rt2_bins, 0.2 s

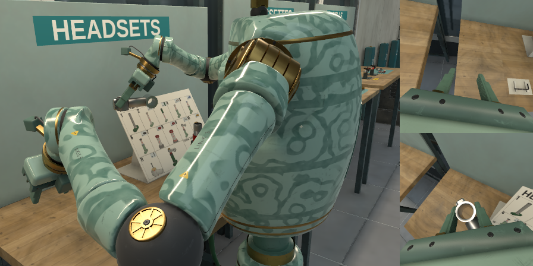R 461 -215 1115, 63 16 -76, 24 -97 -1, 38. L 465 215 1024, 52 -39 -76, -61 -79 -1, 51. Base. Camera 76 808 1349, 13 -94 -30, -99 -13 -1

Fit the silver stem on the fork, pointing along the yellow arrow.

0 128 128 128 128 128 128 189 128 128 128 128 128 128 136 126 125 127
